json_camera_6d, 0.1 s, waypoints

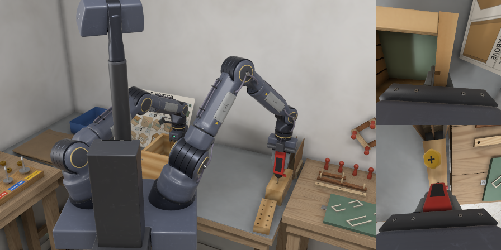R 378 160 1631, -1 91 41, 90 19 -40, 42. L -42 125 1912, 0 90 43, 42 -39 82, 15. Base. Camera 1019, 0 -90 -43
{"right": {"position": [0.378, 0.160, 1.631], "rotation": [0.444, -0.365, 0.819, 0.896, 0.192, -0.400], "gripper": 0.042}, "left": {"position": [-0.042, 0.125, 1.912], "rotation": [-0.907, -0.180, 0.381, 0.422, -0.393, 0.817], "gripper": 0.015}, "base": [0.000, 0.000, 0.000]}

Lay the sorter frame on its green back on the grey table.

{"right": {"position": [0.377, 0.164, 1.633], "rotation": [0.438, -0.368, 0.820, 0.899, 0.192, -0.394], "gripper": 0.064}, "left": {"position": [-0.043, 0.126, 1.912], "rotation": [-0.906, -0.180, 0.384, 0.424, -0.383, 0.821], "gripper": 0.030}, "base": [0.000, -0.001, 0.000]}
